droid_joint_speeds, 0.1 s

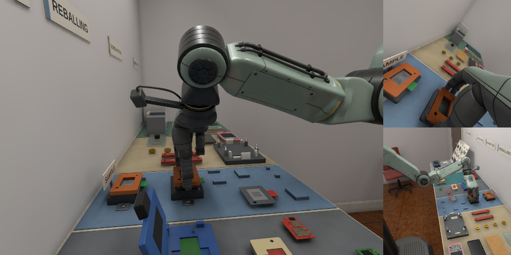R joints 0 35 72 -39 -108 84, 686 -123 46, 0 0 -100, -11 -99 0, 81, tips 20 5 149, 30 105 150, 8 105 150, -13 51 67. Torso joints 659. Base. Camera 764 299 234, -21 -96 -20, -98 22 -2

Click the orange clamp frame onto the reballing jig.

[0.00, 0.02, -0.07, 0.01, 0.04, 0.03, 0.43, 0.000, 0.000, 0.000, 0.000, 0.000, 0.000, 0.000, 0.000, 0.000, 0.000, 0.000, 0.000, 0.000, 0.000, 0.000, 0.00]
